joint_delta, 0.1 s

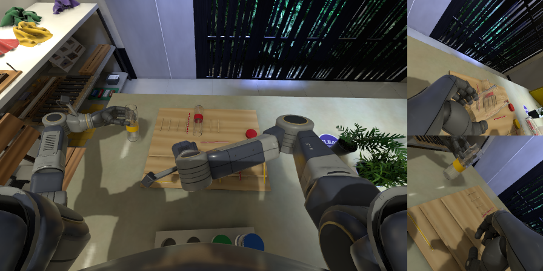R joints 4 62 -95 117 25 -98 86, 320 74 146, 0 0 -100, 94 34 0, 7, tips 18 31 106, 18 63 108, 6 43 74, -10 40 66, -22 39 60. L joints 65 47 -56 53 110 -86 1, 507 301 162, -20 -96 -20, -96 15 25, 41, tips 16 -19 124, 20 -74 125, 3 -74 125, -13 -75 121, -27 -70 109. Torso joints 571. Base. Head 0 57. Camera 104 2 668, 54 0 -84, 0 -100 0

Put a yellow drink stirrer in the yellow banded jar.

R309470565353475417627501t500500500i501500501m500500500r500500500l500500500 L576458467554490538616485t501463487i500522494m501513496r501504499l500501500 B500500500 E500499
